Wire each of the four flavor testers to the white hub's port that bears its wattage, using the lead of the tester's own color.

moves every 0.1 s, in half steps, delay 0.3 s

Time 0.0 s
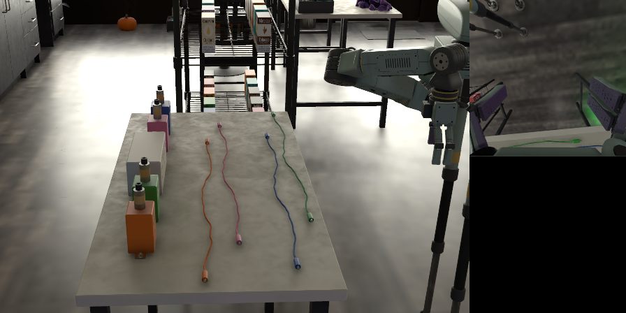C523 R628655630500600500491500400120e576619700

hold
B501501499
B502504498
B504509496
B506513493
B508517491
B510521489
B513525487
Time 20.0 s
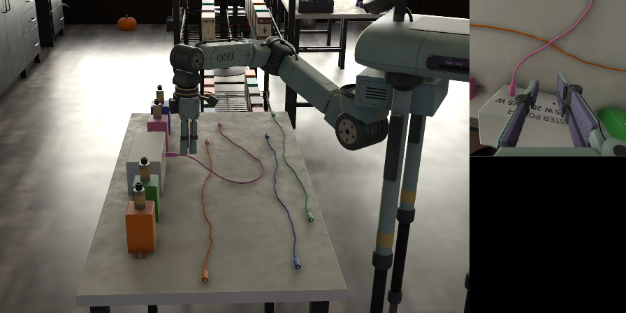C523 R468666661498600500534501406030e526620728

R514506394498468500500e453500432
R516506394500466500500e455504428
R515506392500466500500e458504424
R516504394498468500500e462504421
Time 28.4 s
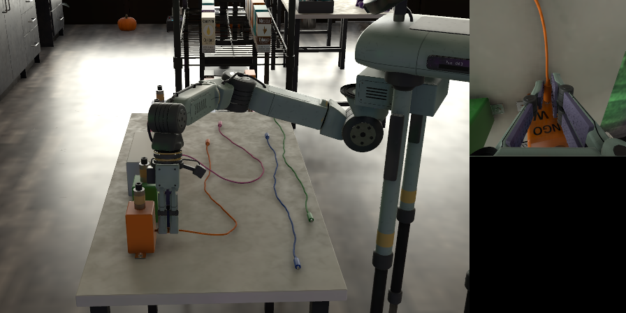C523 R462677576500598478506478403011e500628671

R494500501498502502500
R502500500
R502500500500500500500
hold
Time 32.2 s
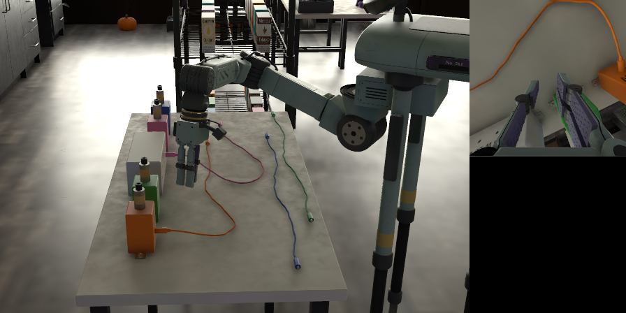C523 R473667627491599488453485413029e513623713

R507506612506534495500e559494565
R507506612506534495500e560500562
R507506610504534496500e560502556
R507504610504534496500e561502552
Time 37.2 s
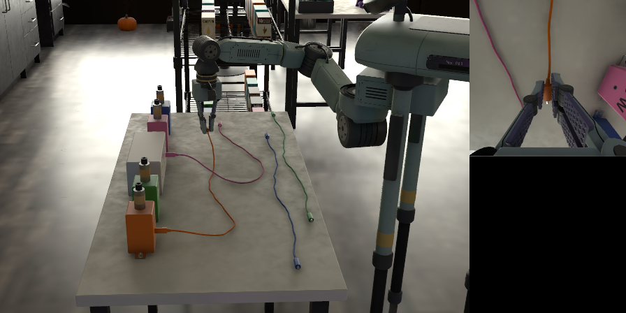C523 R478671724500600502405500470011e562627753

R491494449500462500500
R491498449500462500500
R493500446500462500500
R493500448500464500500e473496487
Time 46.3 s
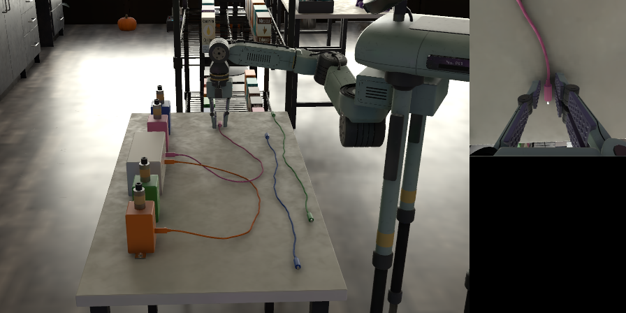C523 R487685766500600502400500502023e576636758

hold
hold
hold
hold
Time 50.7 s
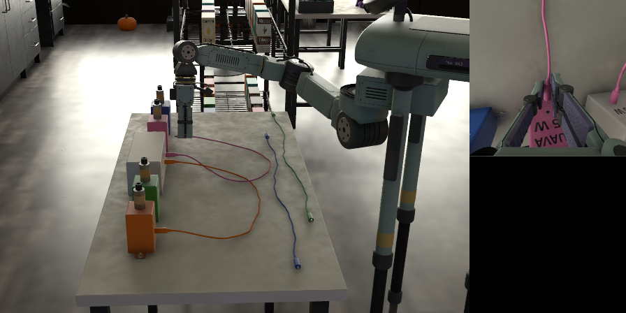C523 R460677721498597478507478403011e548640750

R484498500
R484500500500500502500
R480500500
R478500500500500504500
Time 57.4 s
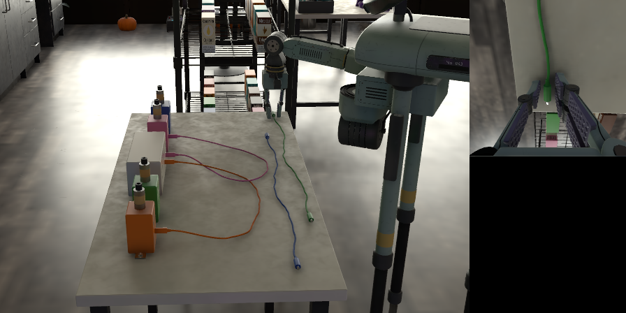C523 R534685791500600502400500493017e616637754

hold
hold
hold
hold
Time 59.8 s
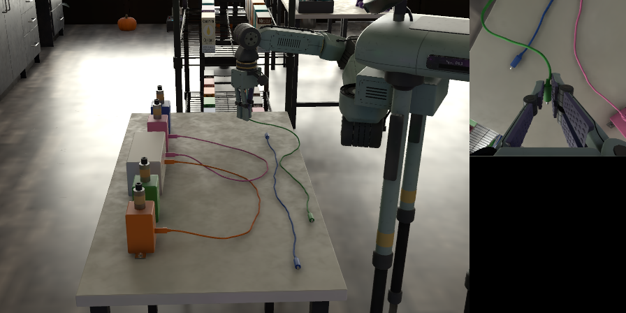C523 R506666729499600501431500427011e589623755

R456500400498470500500e414490482
R456500400498472502500e411490477
R456500398498472502500e409492471
R456498398498470500500e408492465
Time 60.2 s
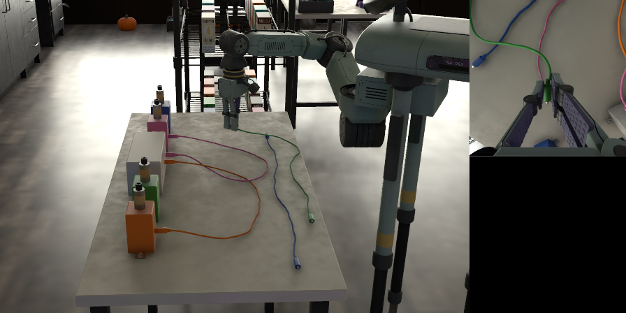C523 R495666705499600501451500413011e571620752

R456498400500470500500e409490457
R456500400500470502500e411492451
R456500398498472502500e412496446
R456500398498472502500e416500442
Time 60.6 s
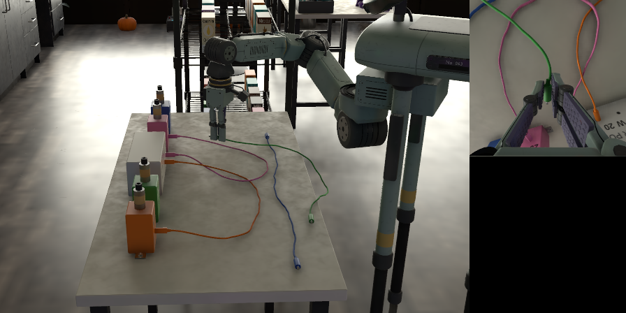C523 R487666686499600500469500405011e550618745

R454504400500470502500e417502436
R453518406500470502500e423510435
R454534416498472500500e432520440
R462546439498482500500
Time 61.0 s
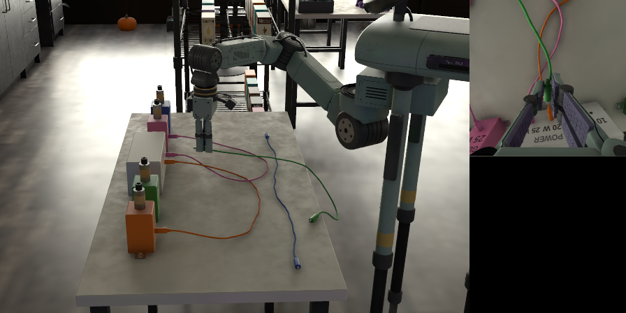C523 R477666664498600500490500401011e532617732

R470546465
R477528486
R480512496
R488502501
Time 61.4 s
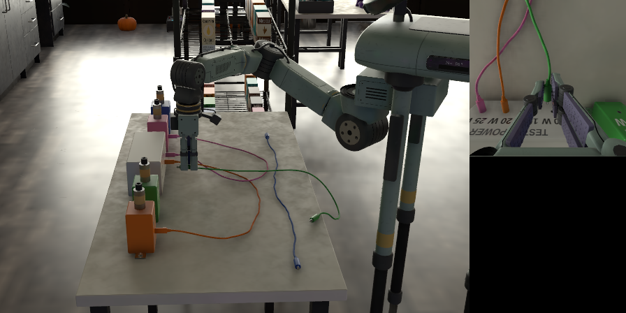C523 R468673648499600500506500400011e520622721

hold
hold
R500500500
R498500500
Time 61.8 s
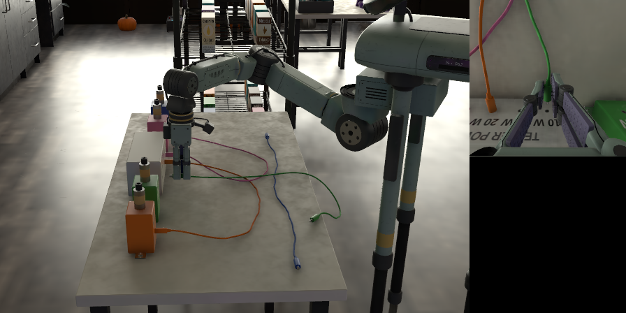C523 R465676647498600499506499400011e518623720

R488502499
R480504498502498500500
R480504498
R482502500500498502500
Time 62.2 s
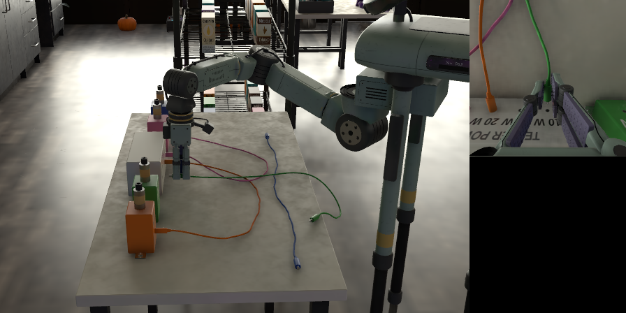C523 R463676647498600499506500400011e518623720

R484500500
R482500500
R480500500
R478500500500502504500e497494494
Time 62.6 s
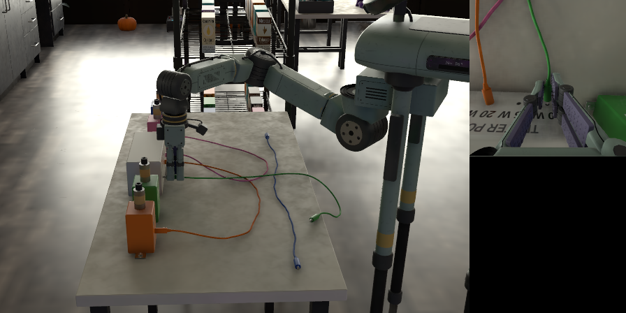C523 R460677647498600500508500400011e516624718

R480500500499502506500e500492496
hold
R496500500500500504500
R502500500500500502500
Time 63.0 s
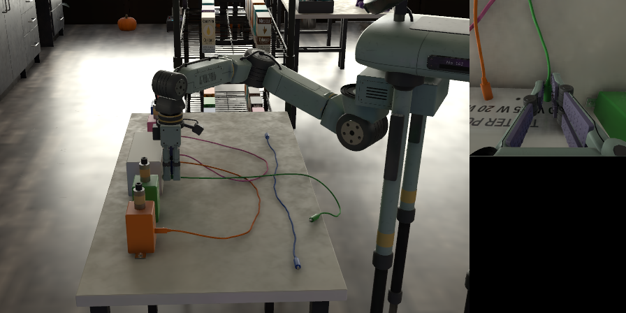C523 R458677647498600500507500400011e515624717

hold
R502498500
hold
hold
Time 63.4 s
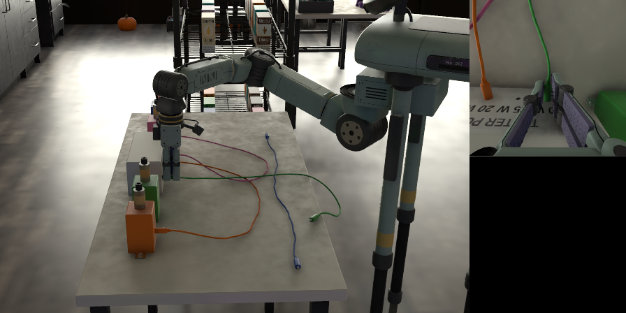C523 R458677647498600500507500400011e516624717

R502498500500500500519
hold
hold
hold
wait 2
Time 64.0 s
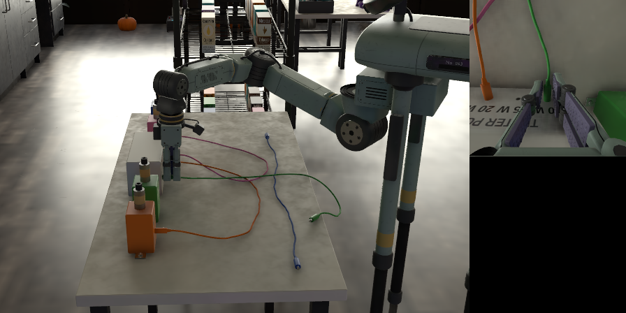C523 R458677647498600500507500400023e516624717

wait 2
R512482501
R528462501500498500500
R552446495500490500500
R573446487500482500500e526468516
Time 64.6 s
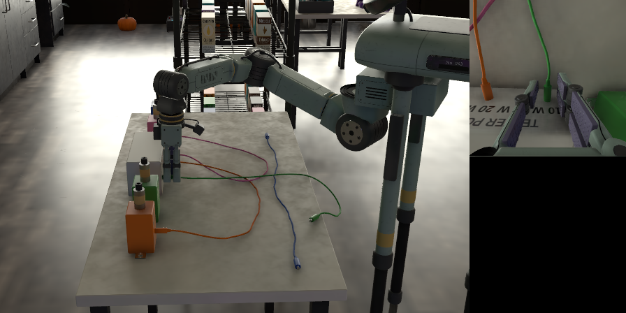C523 R459675647498600500507500400030e516623717

R588466473500478498500e523474514
R595490463500476498500e513488509
R598506456500474498500e504498504
R598510454500472498500e500496498
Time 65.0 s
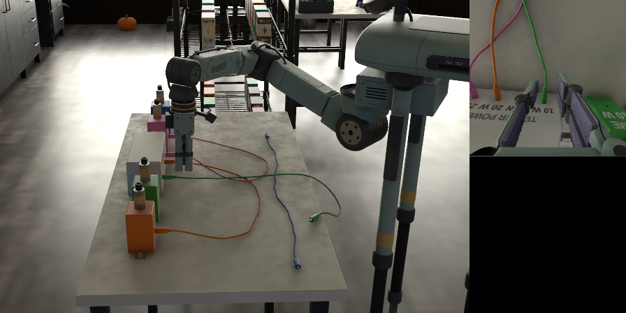C523 R473665644497600500518500402030e521617721

R600510452500472498500e493500491
R602508452500472498500e476524484
R598508454500474498500e470528479
R596510456500474498500e475510470
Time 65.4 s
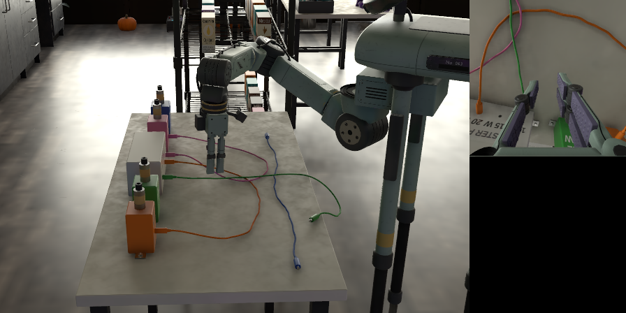C523 R492667636497600499535500406030e522616721

R598510454500474498500e478496464
R600508454500472498500e478490456
R598508454500472498500e477486448
R598508454500472498500e465504435
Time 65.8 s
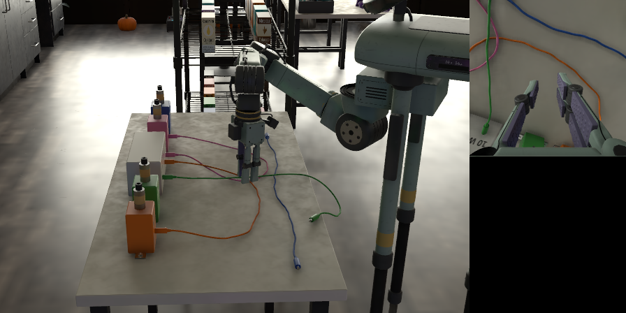C523 R515669625497600499554501416030e516619715

R598508454500474498500e456518422
R594508457500476498500
R581506462500478498500
R560504472498484498500e484504437
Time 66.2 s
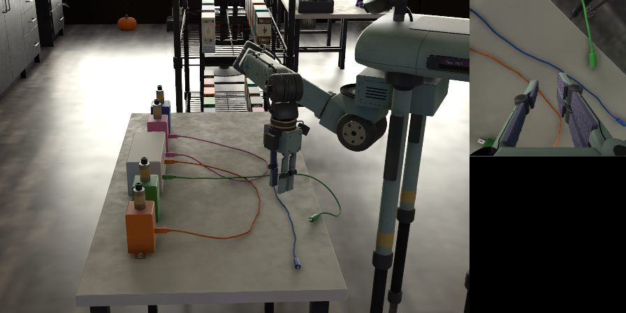C523 R534670616497600499569501427030e510618701

R540504480498488498500e479522452
R525504488e482524464
R512502495
R504500500500498500500
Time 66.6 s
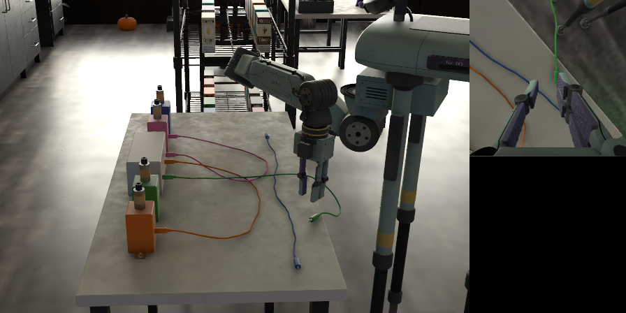C523 R550671608498600498579501439030e505619687

hold
hold
R500524500500500498494
R498548500
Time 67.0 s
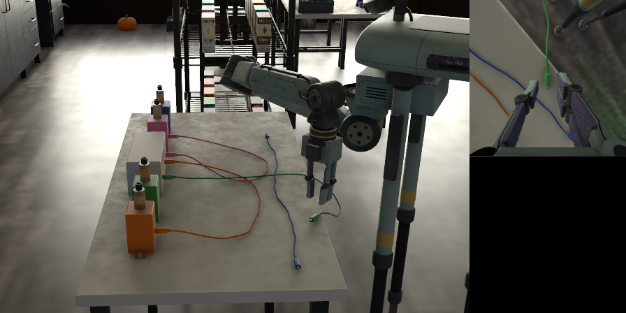C523 R552671608498600498580501440030e504620684

R498554500
R500544500500502500500
R500532500
R500524500
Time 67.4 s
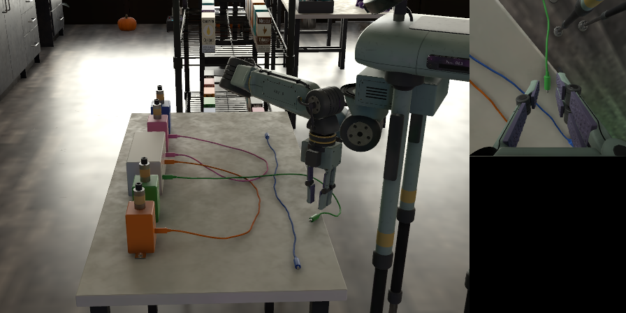C523 R551680608499600498580500440024e503624684

hold
hold
hold
R500500500500500500476
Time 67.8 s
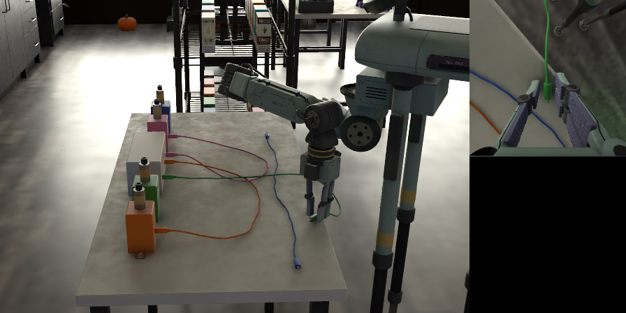C523 R551685608499600499579500439024e502626684

hold
hold
hold
hold
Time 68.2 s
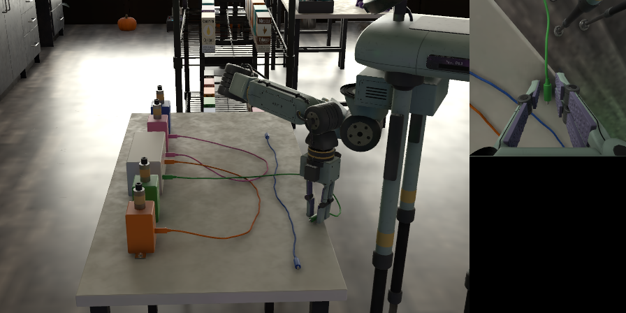C523 R551685608499600499579500439020e502626684

hold
hold
hold
hold
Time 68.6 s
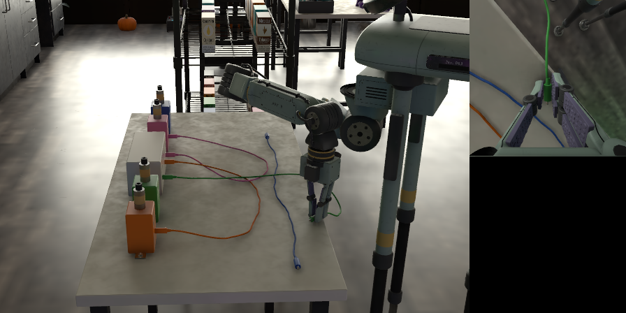C523 R551685608499600499579500439012e502626684

hold
R500478500500502498500
R498452500498508498500
R488428499498516498500
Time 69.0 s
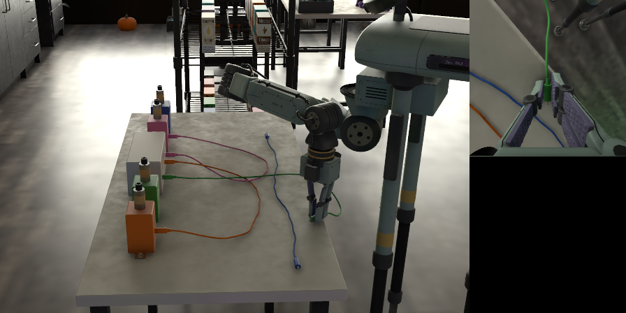C523 R551685608499600499579500439011e502626684

R474420499498524496500
R443438498495528494500
R413464498495528494500
R397486498495528494500e509516549
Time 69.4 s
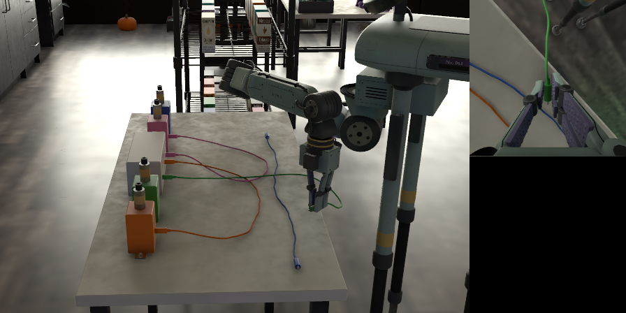C523 R550673608500600497574498433011e504622688

R395498496496528496500
R395502496494528499500
R391502499494528499500
R391502499494530499500
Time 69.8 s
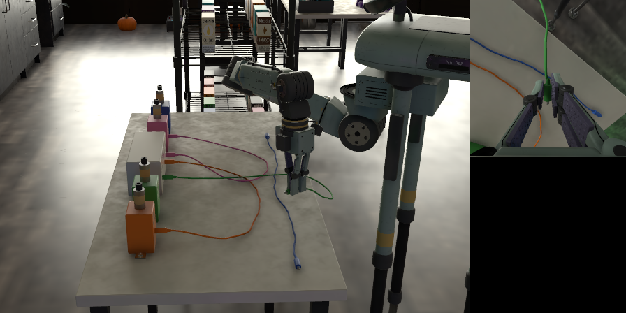C523 R532666607504600493558492419011e506625697

R393500496494530499500
R393500496492528501500e503504510
R393502496492528501500
R391502499494528501500
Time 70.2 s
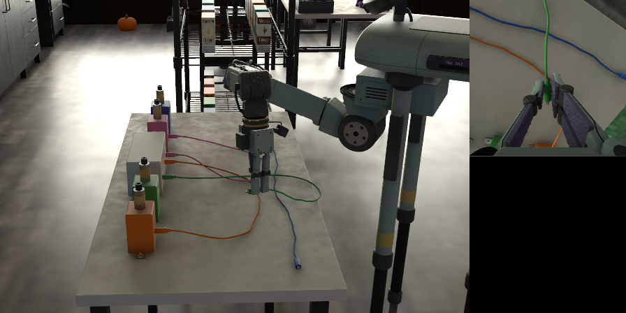C523 R509666607505599488540487409011e506629702

R396508500494528501500
R402524510492528501500
R416540520492526501500e502524518
R440546526496516502500
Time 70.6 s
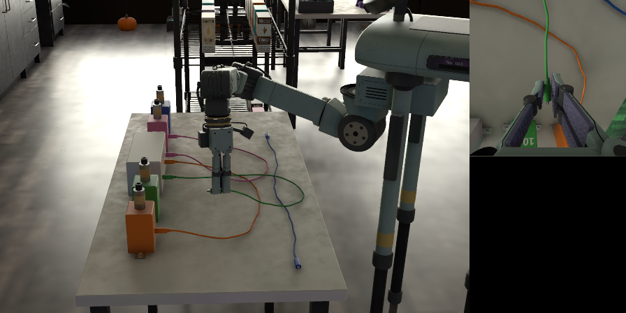C523 R483667606502598482517482403011e505631701

R462544524
R475528514
R478512506
R488502501
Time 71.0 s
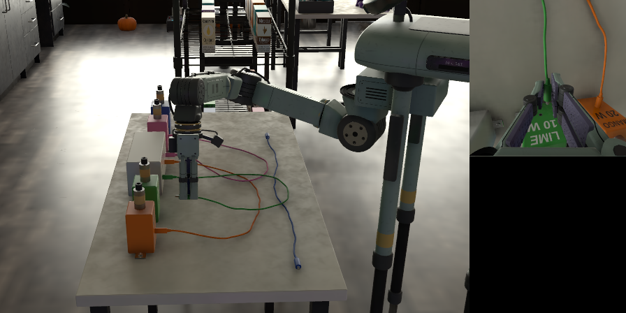C523 R470675611499598478506478403011e506637705

hold
R500500500
hold
R498500500
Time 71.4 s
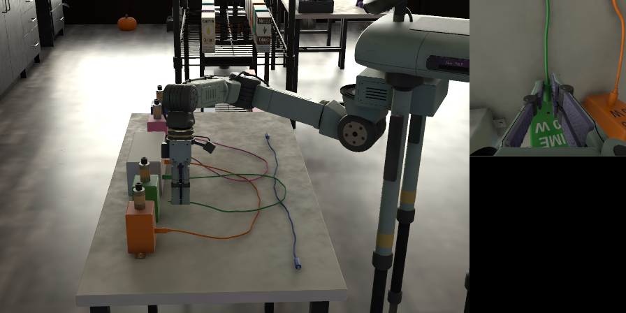C523 R467677612499598478506478403011e505638705

R486502497500498496500
R473502495
R474502497500498496500
R482500498
R488500499
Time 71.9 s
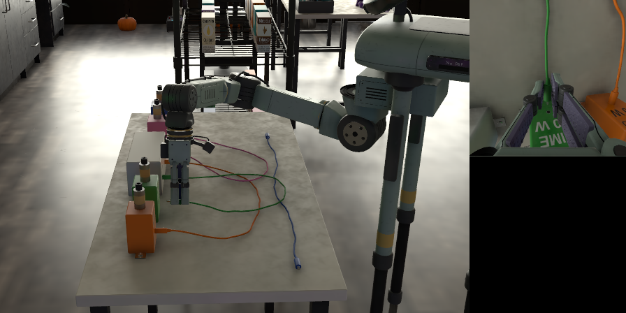C523 R464677612501598478506478403011e504638703

R488500499
R486500499
R486502499
R486502499
